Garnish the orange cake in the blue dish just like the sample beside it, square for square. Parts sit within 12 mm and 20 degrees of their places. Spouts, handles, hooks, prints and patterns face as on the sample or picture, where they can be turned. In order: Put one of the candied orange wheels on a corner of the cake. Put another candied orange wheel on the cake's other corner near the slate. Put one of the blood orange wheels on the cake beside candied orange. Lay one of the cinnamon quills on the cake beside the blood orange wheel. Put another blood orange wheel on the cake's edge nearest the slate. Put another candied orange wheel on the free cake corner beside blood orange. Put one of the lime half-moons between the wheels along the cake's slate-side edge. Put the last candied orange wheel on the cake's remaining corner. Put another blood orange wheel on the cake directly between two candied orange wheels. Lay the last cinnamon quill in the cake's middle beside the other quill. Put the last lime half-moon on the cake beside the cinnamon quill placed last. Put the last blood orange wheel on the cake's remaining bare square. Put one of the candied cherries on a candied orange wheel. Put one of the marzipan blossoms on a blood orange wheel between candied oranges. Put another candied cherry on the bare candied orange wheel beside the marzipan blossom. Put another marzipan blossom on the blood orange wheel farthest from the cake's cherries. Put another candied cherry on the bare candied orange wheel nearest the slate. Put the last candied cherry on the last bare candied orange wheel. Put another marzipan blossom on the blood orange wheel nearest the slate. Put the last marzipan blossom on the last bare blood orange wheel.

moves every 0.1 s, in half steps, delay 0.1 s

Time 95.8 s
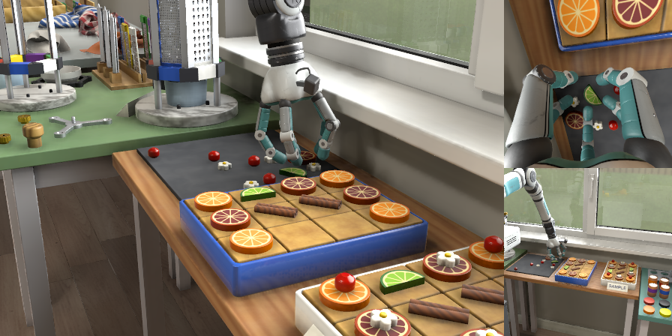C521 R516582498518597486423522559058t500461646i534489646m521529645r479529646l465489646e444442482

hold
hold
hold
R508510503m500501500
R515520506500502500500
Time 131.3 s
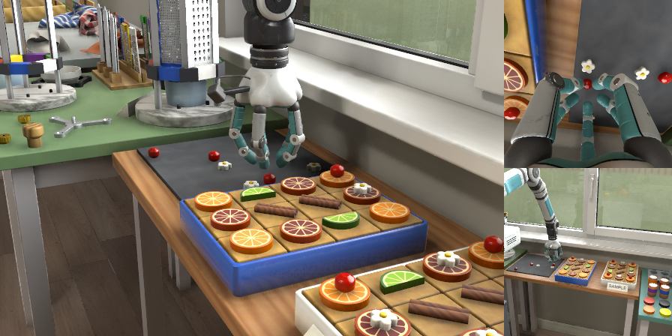C521 R502582494500600500533500594032t500476646i523493646m514520646r485519647l477492647e444437476

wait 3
R500498498
hold
R500498498
hold
hold
R498512498500498500500
R498526498
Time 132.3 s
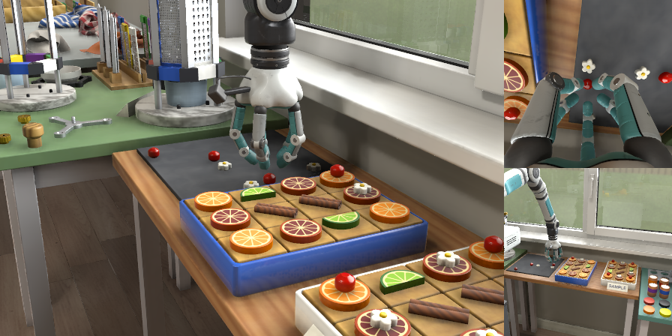C521 R502582494500600500533500594032t500476646i523493646m514520646r485519647l477492647e444437475

R498530498
R498528498m500499500r501499500l502501500
R498520498t500504500i496501500m497496500r503496500l505502500
R498514498t500507500i493502500m495493500r505493500l508503500
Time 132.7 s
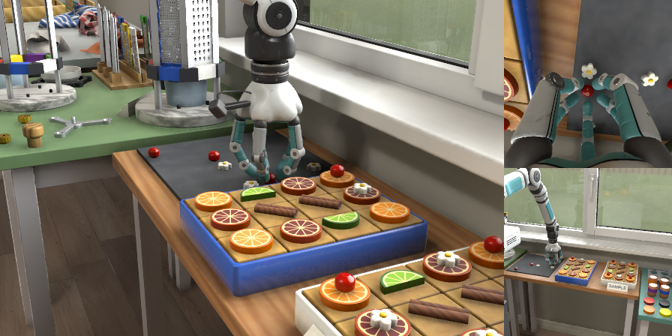C521 R502588494500600500532500595032t500476646i523493646m514520646r485519647l477493647e446442476

Rt500510501i490503501m494492500r505494500l505501500
Rt500504501i496501501m497496500l505502500
Rt500504500i495501500m497496500r503496500l505501500
Rt500502498i497501498m498497498r502497498l503501498
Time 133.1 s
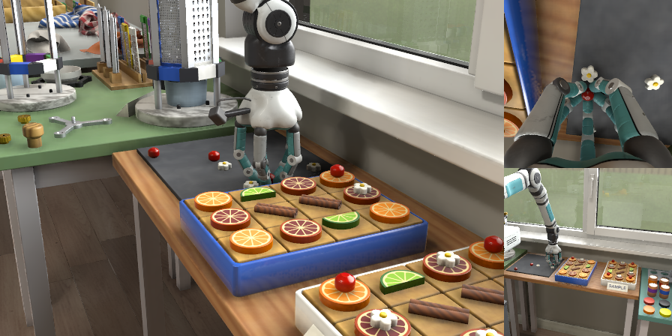C521 R502590494500600500532500595018t500483647i516495647m510513647r490514647l483495647e446444476

R498496500t500505497i493502496m495494496r504494496l506502496
R498492500t500504498i495502497m496495497r503496497l504501497
R500484498m497496497
R500478498i496502498
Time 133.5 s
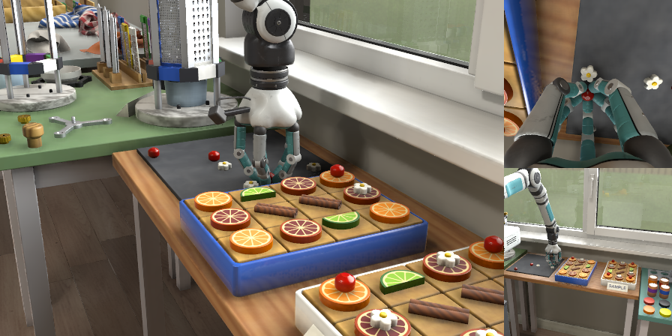C521 R502590494500600500532500595016t500484647i515495647m509513647r490513647l484495647e446443476

R498472498
R498470498
R500478500
hold
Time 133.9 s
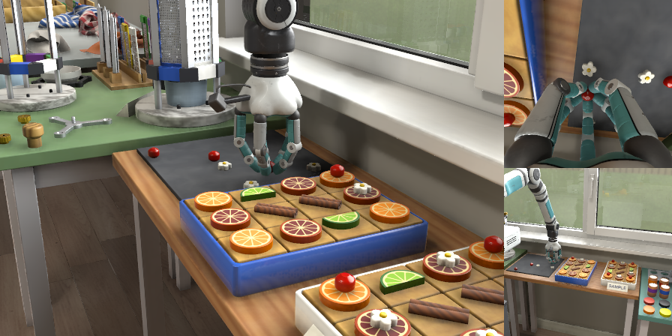C521 R502584494500600500532500595016t500484647i515495647m509513647r490513647l484495647e445439475

R498498498
R498498498
R498494498
R501480494
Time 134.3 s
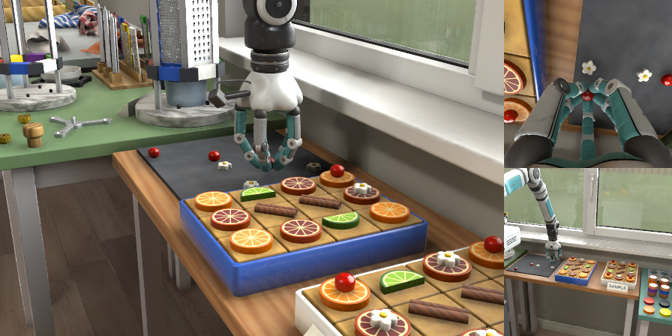C521 R502584494500600500532500595016t500484647i515495647m509513647r490513647l484495647e445438475

R508466485
R525458463
R542456439
R555466423
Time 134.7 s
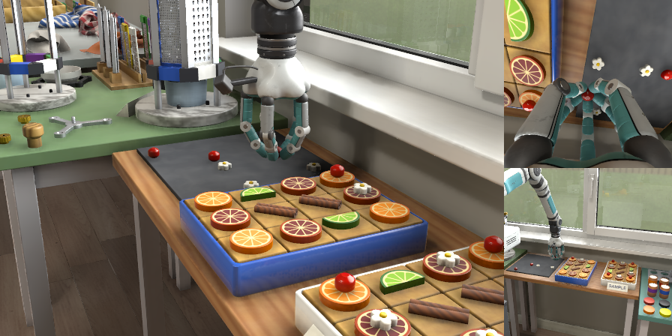C521 R506576488500600500532500595016t500484647i515495647m509513647r490513647l484495647e444434473

R560478415
R562488413
R562494413
R562496413
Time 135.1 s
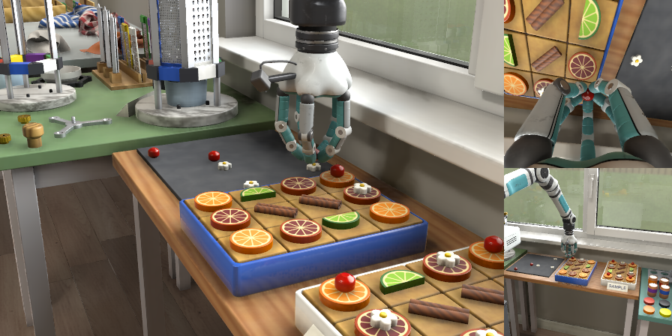C521 R519572470500600500532500595016t500484647i515495647m509513647r490513647l484495647e447436462

R559498417
R552502424500498500500
R547506432
R542508441
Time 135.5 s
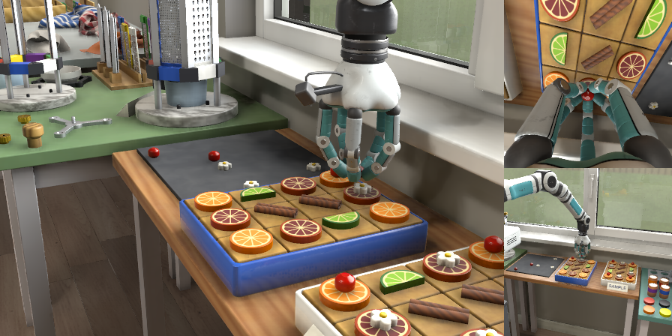C521 R532573452499600501531500595016t500484647i515495647m509513647r490513647l484495647e451446452

R535510452
R523514463
R515518476
R508518487
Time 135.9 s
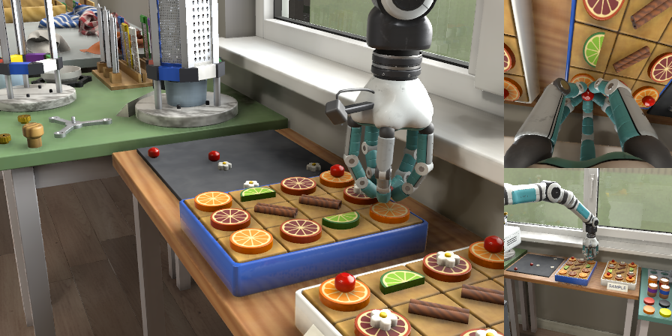C521 R539576442499600500531500595016t500484647i515495647m509513647r490513647l484495647e453459446

R501516496t500503498i497501498m498497498r502497498l503501498
Rt500501499i499500499m499499499r501499499l501500499
R498500502t500499500i501500500m500501500r500501500l499500500
R498498502500500498500
